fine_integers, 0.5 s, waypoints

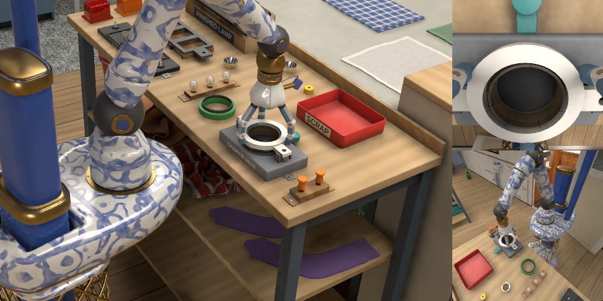R 425 -93 66, -1 0 -100, -62 -79 1, 115, tips 0 -68 148, 56 31 147, -56 32 147. Base. Camera -722 -1158 1099, 57 59 -57, 74 -67 5
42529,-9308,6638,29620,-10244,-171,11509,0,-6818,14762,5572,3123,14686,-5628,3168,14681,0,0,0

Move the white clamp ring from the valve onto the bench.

42566,-9389,8232,29619,-10248,-170,9791,0,-5318,14862,3272,1923,14686,-3228,1868,14681,-6,3,0
